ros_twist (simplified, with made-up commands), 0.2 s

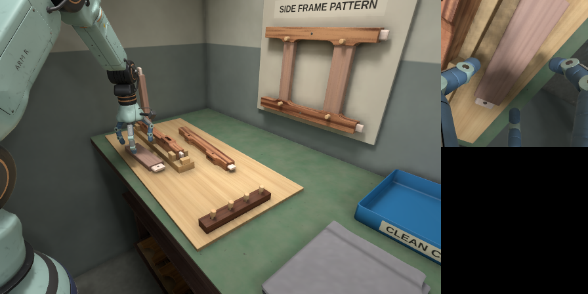R 399 333 77, 1 -1 -100, -100 8 -1, 98, tips 0 -57 147, 50 29 147, -49 28 147. Base. Camera 24 -461 467, 64 62 -45, 69 -72 -1

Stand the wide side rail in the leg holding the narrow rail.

twist: {linear: {x: 0.001, y: 0.001, z: -0.056}, angular: {x: 0.04, y: 0.01, z: -0.06}}
gripper: {position: 0.098}
thumb: {thumb_x: 0.000, thumb_y: 0.000, thumb_z: 0.000}
index: {index_x: 0.000, index_y: 0.000, index_z: 0.000}
middle: {middle_x: 0.000, middle_y: 0.000, middle_z: 0.000}
cmd_vel: {linear: {x: 0.000, y: 0.000}, angular: {z: 0.00}}
